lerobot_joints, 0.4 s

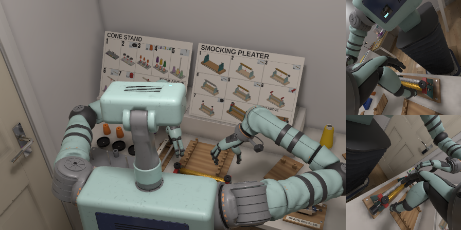R joints 51 65 -36 123 128 -86 -8, 373 -148 997, 0 0 -100, -9 100 0, 59, tips 12 4 105, 20 75 105, 5 75 105. L joints 82 40 -63 90 153 -107 -45, 412 38 997, 0 0 -100, 82 57 0, 58, tips 13 -4 104, 20 -75 105, 6 -75 105. Torso joints 255. Base. Camera -598 -271 1998, 75 23 -63, 22 -97 -9
{"right_j1.pos": 51.4, "right_j2.pos": 65.4, "right_j3.pos": -35.7, "right_j4.pos": 123.2, "right_j5.pos": 127.8, "right_j6.pos": -86.3, "right_j7.pos": -8.4, "right_grip.pos": 73, "right_thumb_x.pos": 12.2, "right_thumb_y.pos": 3.6, "right_thumb_z.pos": 104.7, "right_index_x.pos": 20.4, "right_index_y.pos": 74.7, "right_index_z.pos": 105.5, "right_middle_x.pos": 5.3, "right_middle_y.pos": 74.8, "right_middle_z.pos": 105.2, "left_j1.pos": 81.8, "left_j2.pos": 39.6, "left_j3.pos": -63.1, "left_j4.pos": 90.1, "left_j5.pos": 153.4, "left_j6.pos": -106.9, "left_j7.pos": -44.7, "left_grip.pos": 73, "left_thumb_x.pos": 12.8, "left_thumb_y.pos": -3.7, "left_thumb_z.pos": 104.1, "left_index_x.pos": 20.2, "left_index_y.pos": -74.6, "left_index_z.pos": 104.7, "left_middle_x.pos": 5.6, "left_middle_y.pos": -75.0, "left_middle_z.pos": 105.2, "t1.pos": 255.3, "forward.pos": 0.0, "left.pos": 0.0, "turn_left.pos": 0.0}

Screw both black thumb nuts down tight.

{"done": true}
